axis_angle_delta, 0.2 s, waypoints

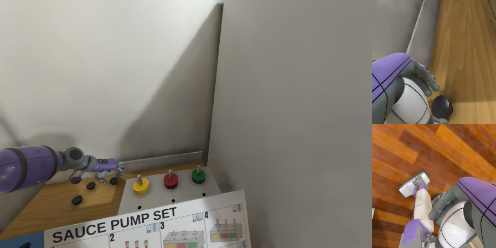R -29 -214 472, 75 43 -51, -60 12 -79, 30, tips 15 25 124, 21 69 125, 4 69 126, -12 70 122. L 532 456 814, 8 11 -99, -80 60 0, 46, tips 15 -17 124, 24 -78 125, 7 -77 125, -10 -40 66. Base. Camera 181 18 1331, 88 17 -45, 20 -98 0

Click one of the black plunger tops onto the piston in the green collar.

right position: 0.0 0.0 0.0; gripper: 3.0; thumb: 0.0 0.0 0.0; index: 0.0 0.0 0.0; ring: 0.0 0.0 0.0
left position: 0.0 0.0 -0.9; rotation: 0.67 -0.73 -0.17 0.1; gripper: 4.6; thumb: 0.0 0.0 0.0; index: 0.0 0.0 0.0; middle: 0.0 0.0 0.0; ring: 0.0 0.0 0.1
